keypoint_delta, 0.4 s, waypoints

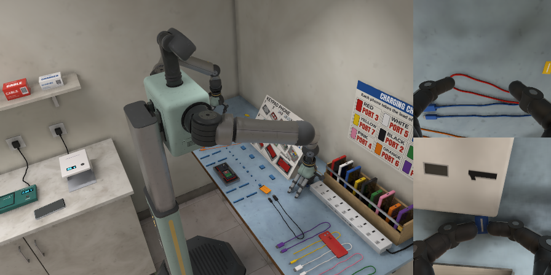R 379 1217 1192, -1 100 1, -80 0 -60, 9, tips 0 -14 128, 23 100 131, 0 13 130, -23 100 131. L -41 1142 1806, 0 100 1, 91 0 42, 63, tips 0 41 139, 23 -103 129, 0 -40 141, -23 -102 129. Base. Camera 2066, -6 59 81, 99 10 0

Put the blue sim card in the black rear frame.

R499486499494501495509501506t500502499i500492507m500497499r500492506 L500500500504500502496500498t500500500i500500500m500500501r500500500 B500500500
